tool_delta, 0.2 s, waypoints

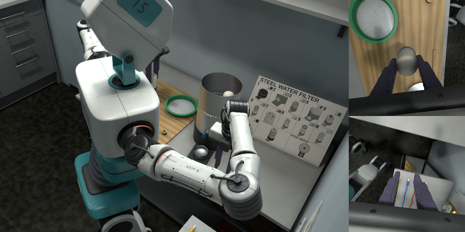R 212 845 697, 0 100 0, 84 0 -54, 32. L -65 900 1294, -1 100 1, -56 0 -83, 46. Base. Camera 1119, 3 66 75, 100 -5 0

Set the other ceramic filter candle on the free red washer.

R501500500500502500500 L575497430500501489490 B499500500
